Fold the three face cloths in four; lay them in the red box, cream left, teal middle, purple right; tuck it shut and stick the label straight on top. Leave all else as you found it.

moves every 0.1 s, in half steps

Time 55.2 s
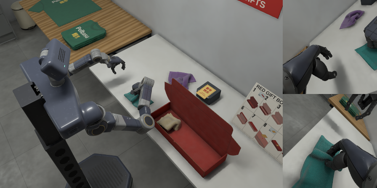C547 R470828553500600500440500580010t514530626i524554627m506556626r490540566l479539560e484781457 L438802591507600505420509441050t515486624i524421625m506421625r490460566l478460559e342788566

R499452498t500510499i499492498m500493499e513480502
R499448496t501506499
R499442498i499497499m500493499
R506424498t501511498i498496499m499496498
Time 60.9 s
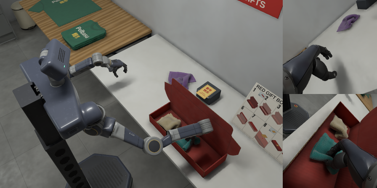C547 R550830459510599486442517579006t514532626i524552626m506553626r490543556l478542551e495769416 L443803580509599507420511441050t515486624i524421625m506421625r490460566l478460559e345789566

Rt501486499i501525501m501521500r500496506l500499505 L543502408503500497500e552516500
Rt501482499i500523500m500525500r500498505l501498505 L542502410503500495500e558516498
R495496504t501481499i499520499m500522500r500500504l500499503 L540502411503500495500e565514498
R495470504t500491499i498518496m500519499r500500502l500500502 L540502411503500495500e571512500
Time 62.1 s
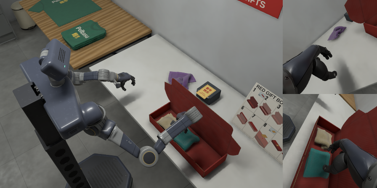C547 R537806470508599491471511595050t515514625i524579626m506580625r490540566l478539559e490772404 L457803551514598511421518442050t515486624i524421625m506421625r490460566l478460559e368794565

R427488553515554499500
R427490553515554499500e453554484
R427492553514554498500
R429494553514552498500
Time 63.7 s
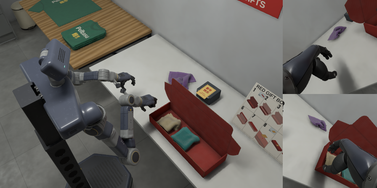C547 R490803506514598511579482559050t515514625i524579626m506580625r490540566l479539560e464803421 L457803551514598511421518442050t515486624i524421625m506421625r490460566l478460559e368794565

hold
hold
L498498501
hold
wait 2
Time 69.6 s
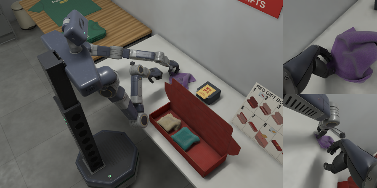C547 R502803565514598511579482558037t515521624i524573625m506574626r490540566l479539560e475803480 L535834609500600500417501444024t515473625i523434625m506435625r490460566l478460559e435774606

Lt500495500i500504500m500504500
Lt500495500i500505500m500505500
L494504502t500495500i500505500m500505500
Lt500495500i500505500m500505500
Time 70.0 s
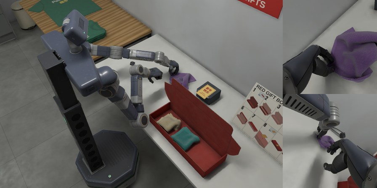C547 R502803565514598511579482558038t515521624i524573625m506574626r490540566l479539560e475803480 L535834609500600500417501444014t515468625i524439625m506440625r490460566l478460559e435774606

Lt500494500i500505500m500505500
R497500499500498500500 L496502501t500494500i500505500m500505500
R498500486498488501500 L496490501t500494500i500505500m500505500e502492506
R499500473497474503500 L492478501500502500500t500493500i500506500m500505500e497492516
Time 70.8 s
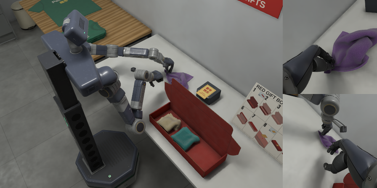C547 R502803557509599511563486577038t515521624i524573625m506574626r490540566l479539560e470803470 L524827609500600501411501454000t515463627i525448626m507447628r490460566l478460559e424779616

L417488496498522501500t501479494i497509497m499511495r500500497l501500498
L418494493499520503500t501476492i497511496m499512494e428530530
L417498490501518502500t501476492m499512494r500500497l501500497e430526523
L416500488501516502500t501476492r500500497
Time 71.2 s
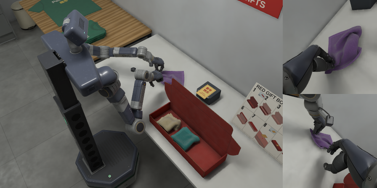C547 R502803557509599511562486577038t515521624i524573625m506574626r490540566l479539560e470803470 L506825607500600501405501468000t516462627i526449626m508448627r490460564l479460557e407787623

L418500487500516500500t500475492i496511496r500500497l501500498
R497500499 L418500489498516501500t500475492m497512494r500500497l500500498
L418500487499514503500r500500497l500500498e428524498
L419502484501514502500l500500498e429522494
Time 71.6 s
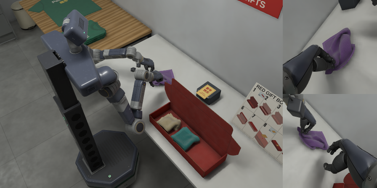C547 R502803557509599511563486577038t515521624i524573625m506574626r490540566l479539560e470803470 L488825604501600500402501479000t516462627i526450626m507449627r490460560l479460555e390794623

L419504484501512502500r500499497l500499498e425522484
L419504484501512502500l500499498e425520478
L421504484500510500500l500499498e424518474
L425504483498508501500r500499499
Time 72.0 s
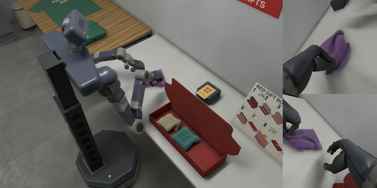C547 R502803557509599511563486577038t515521624i524573625m506574626r490540566l479539560e470803470 L471826601501600501401501487000t516462627i526450626m506449627r490459557l478459552e372799618

L452502488l500499499
L482502495501502502500r499499499
Lr499499499
Lr499499499
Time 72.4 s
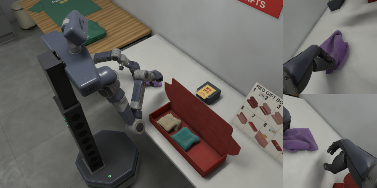C547 R502803557509599511563486577038t515521624i524573625m506574626r490540566l479539560e470803470 L465827600500600500401500490000t516462627i526450626m506449627r490458556l478458551e366800615

Lr500498499
hold
R496500520498490501500
R498502564494470500500
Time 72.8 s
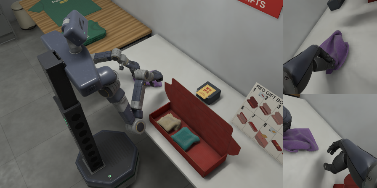C547 R501804559508599511560487579038t515521624i524573625m506574626r490540566l479539560e472802471 L465827599500600500401500490000t516462627i526450626m506449627r490457556l478458551e366799616

R498502597492454501500
R495504607492450502500e596440561
R495506607492448502500
R494508605492448501500
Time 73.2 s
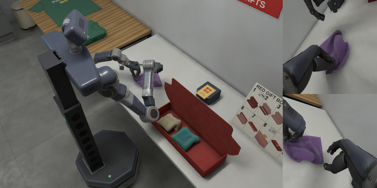C547 R501805582504600505528494596038t515521624i524573625m506574626r490540566l479539560e493790484 L465827600500600500401500489000t516462627i526450626m506449627r490457556l478458551e366799616

R494512605494450500500
R494518605494450502500
R496528602492450502500
R497542600494452502500
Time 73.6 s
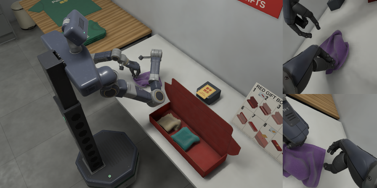C547 R500809605501600499489501599038t515521624i524573625m506574626r490540566l479539560e500778505 L465827600500600500401500489000t516462627i526450626m506449627r490457556l478458551e366799615

R497562581496462501500
R496588546498478501500
R499594515e477520520
R499572498
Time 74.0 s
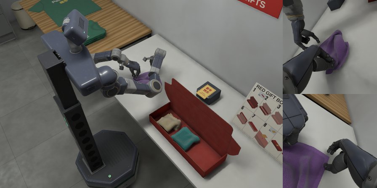C547 R499826617500600496471504596038t515521624i524573625m506574626r490540566l479539560e496777519 L465827600500600500401500489000t516462627i526450626m506449627r490457556l478458551e366799615

R501546496501500497500
R501532496
R499522496
hold
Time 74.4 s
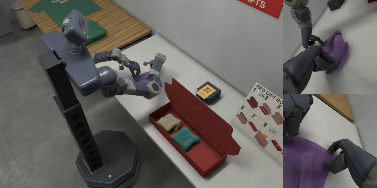C547 R500834617501600497471503596037t515520624i524572625m506573625r490540566l479539560e494780518 L465827600500600500401500489000t516462627i526450626m506449627r490457556l478458551e366799615

hold
hold
Rt500505500i500496500m500496500
R500504494
Rm500496500
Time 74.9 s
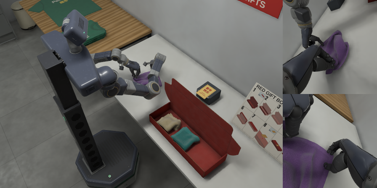C547 R500834617501600498471503596032t515523624i523570625m506570625r490540566l479539560e494780518 L465827600500600500401500489000t516462627i526450626m506449627r490457556l478458551e366799615

R501504491t500504500i500496500m500496500
Rt500504500m500496500
R501504491t500504500i500497500
Rt500504500i500496501m500496501
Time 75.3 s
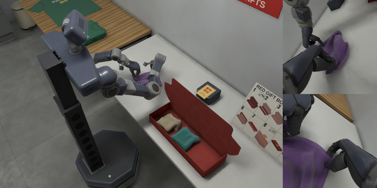C547 R500834616501600497471503596023t515527624i523566625m506566625r490540566l479539560e494781518 L465827600500600500401500489000t516462627i526450626m506449627r490457556l478458551e366799615

R500502494t500505500m500496501
R502504493i500496500
R501504491t500505500i500494500m500495500
Rt500505500i500494500m500495500
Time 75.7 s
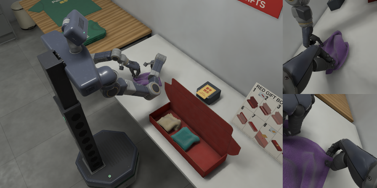C547 R500834616501600497471503596014t515532624i523561626m506561625r490540566l479539560e495781517 L465827600500600500401500489000t516462627i526450626m506449627r490457556l478458551e366799615

R500504494t500505500i500495500m500495500
Rt500505500i500494500m500495500
R500502494t500506500i500494500m500495500
R501494496t500507500i500494500m500495500
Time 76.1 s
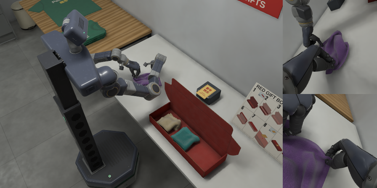C547 R500833615501600497471503596005t515535625i524555626m506556626r490540566l479539560e495781517 L465827600500600500401500489000t516462627i526450626m506449627r490457556l478458551e366799615

R501484496t500508499i500493499m500494500
R499468496t500510499i500492498m500494500
R499456496t500506498m500493499
R499468498t500510497i498495498m500496498l500500499
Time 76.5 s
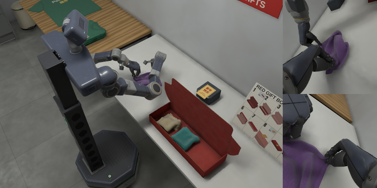C547 R500827615501600497471503596001t515536627i525551626m507552627r490540566l479539560e496779516 L465827600500600500401500489000t516462627i526450626m506449627r490457556l478458551e366799615

Rt501517495i497493497m499493496r500500498l500500498
Rt502523493i497491496m499492495r500500497l501500497
Rt502523492i497490496m499491495
Rr500500497l501501497
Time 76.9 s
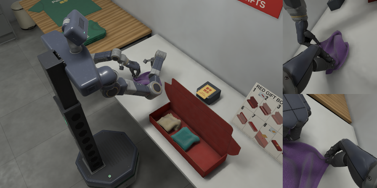C547 R500826615501600497471503596000t515537626i525550625m507552626r490540564l479539557e496779516 L465827600500600500401500489000t516462627i526450626m506449627r490457556l478458551e366799615

Rr500500497
R501494496503500501500l500500498 L498494501502494499500
R507482489509506501500r500500497l500500498 L494482508504476494500
R511470482513510502500l500500498 L490470514507458489500
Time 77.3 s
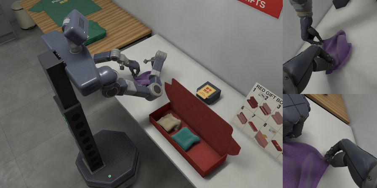C547 R501824614500600501474499596000t515537626i525550625m507552626r490540560l479540554e497780514 L464824602503600503403503477000t516462627i526451625m506449627r490457556l478458551e366801613

R511464477515512501500r500500497l500501498e507512458 L489464516509452489500
R511462475515514501500r500501497l500501498e507512456 L491462518509450489500
R510460473516516503500l500501498 L491460518508450487500
R509456470516520503500 L490454520508452487500
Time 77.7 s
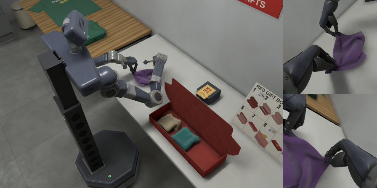C547 R504815609500599513485487598000t514537626i525550625m507552626r490541557l478541552e497783504 L463815606510599511419515443000t515462627i526451625m506449627r490457556l478458551e368806604

R507446464517524501500r499501499l500501499 L490446522509452489500
R503438457517528501500 L490440522509454489500
R498430450515534501500r499502499 L494432521509462489500e564486534
R493426447511538503500 L498424520508472491500e571472555
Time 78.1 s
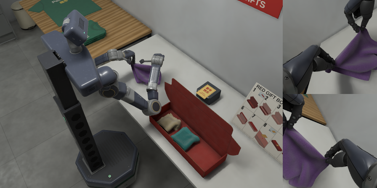C547 R505800599504597525509474596000t514537626i525550625m507552626r490542556l478542551e494789492 L461801612514597521443525422000t514462627i526451625m506449627r490457556l478458551e380807604

R489426447507540502500 L500422513504486494500e572466554
R483426447503542503500 L502426506501502497500e562464549
R476430445501544502500 L503430503500518500500
R471434442498544501500t503522493 L504434501499532503500
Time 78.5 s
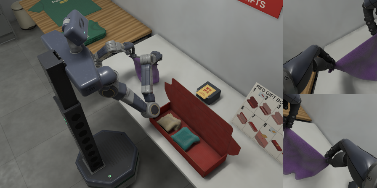C547 R501785587510596526540472587000t513537626i525550625m507552626r490542556l478542551e492791489 L463785613517596521439527425000t514462627i526451625m506449627r490457556l478458551e393799614

R464440442494542502500 L506440500499542504500
R463446445492540502500 L508444498497548503500
R465450451492538502500 L507452496497550503500
R470460459492532502500 L505462496499546503500
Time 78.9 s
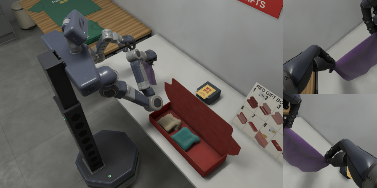C547 R494773576515597519565475572000t513538626i525550625m507553627r490543556l478542551e497785497 L465773612520597512416523451000t515462627i526451625m506449627r490457556l478458551e397793621

R484478478e520470529 L502478499499526503500
hold
R499500496 L499500498
R499500498498500501500
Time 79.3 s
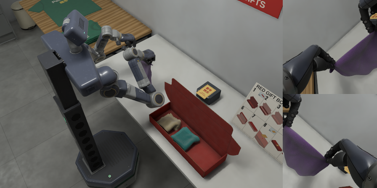C547 R493772574516597517568477570000t513538626i525550625m507553627r490543556l478542551e499782500 L465771612520598510412522458000t515462627i526451625m506449627r490457556l478458551e398791624

hold
hold
R497500499 B499500500
B493498500
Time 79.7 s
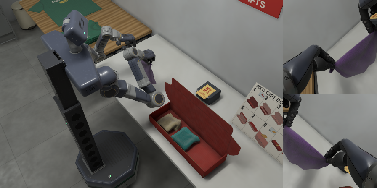C547 R492772574515597517568477570000t513538626i525550625m507553627r490543556l478542551e499782501 L465772612520598510412522457000t515462627i526451625m506449627r490457556l478458551e397791623

B481494500
B467490500
B455487499
L492494490 B447485499
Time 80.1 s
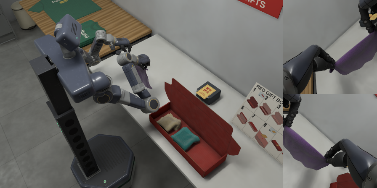C547 R482772560515597516568477570000t513538626i525550625m507553627r490543556l478542551e491782490 L455772598520598510412522457000t515462627i526451625m506449627r490457556l478458551e389791612

B444483499
B445483499
L504502505500500500500 B449485499
B457488500
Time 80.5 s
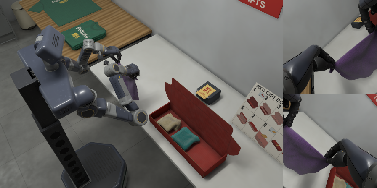C547 R467772540516597517568477570000t513538626i525550625m507553627r490543556l478542551e475782469 L440771578520597510412523458000t515462627i526451625m506449627r490457556l478458551e374791592

B467490500
B480494500
L501502504 B492498500
hold
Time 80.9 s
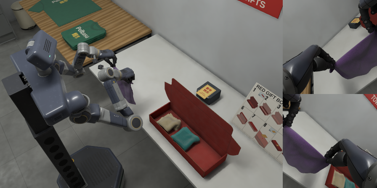C547 R462771533516597517568477570000t513538626i525550625m507553627r490543556l478542551e469782461 L435771571520597510412523458000t515462627i526451625m506449627r490457556l478458551e367791584

hold
hold
hold
hold
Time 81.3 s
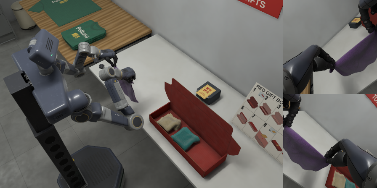C547 R463772534515597516568478570000t513538626i525550625m507553627r490543556l478542551e469782461 L435772572520597510412522458000t515462627i526451625m506449627r490457556l478458551e367791584

hold
hold
L500500500
hold
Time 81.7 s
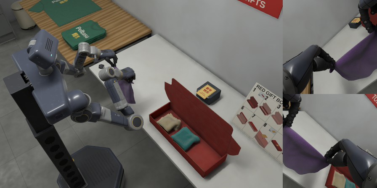C547 R463772534515597516568478570000t513538626i525550625m507553627r490543556l478542551e469782461 L435772572520597510412522458000t515462627i526451625m506449627r490457556l478458551e367791584

R497510499498500501500 L497510499499500503500
R500544500493500504500 L501544502496500508500
R513570508490500509500 L511570509495500510500
R538564525492500509500 L536566526495500510500
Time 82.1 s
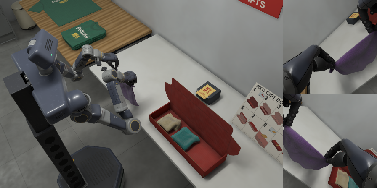C547 R465782536511599511569485571000t513538626i525550625m507553627r490543556l478542551e466786458 L437782573514599507411516457000t515462627i526451625m506449627r490457556l478458551e363796580

R557554540494500506500 L556554543497500509500
R562558543494500506500e499502492 L561558545497500509500
R560564541494500506500 L559564544496500508500
R557566538495500504500 L555566541497500505500e502500499
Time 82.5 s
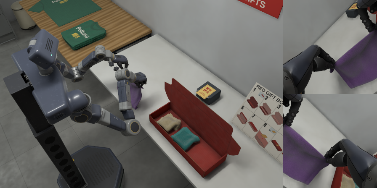C547 R478796545506600506570492571000t513538626i525550625m507553627r490543556l478542551e465788457 L450796583507600503410508457000t515462627i526451625m506449627r490457556l478458551e363797578

R555568539 L555566539e502498499
R555566539498500501500 L555566541501500502500
R557566540499500503500 L556566543499500503500
R558566542497500503500 L556566543499500503500
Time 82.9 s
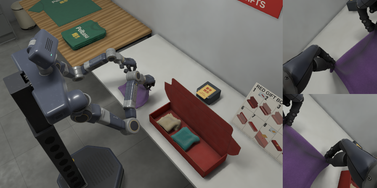C547 R490811554503600503570495572000t513538626i525550625m507553627r490543556l478542551e464788459 L463811592504600502410504457000t515462627i526451625m506449627r490457556l478458551e366796579

R557564540497500503500 L556564543497500505500
R555560539497500503500 L555560541497500505500
R551556534497500503500 L550554536499500504500
R543544528499500503500 L542544531
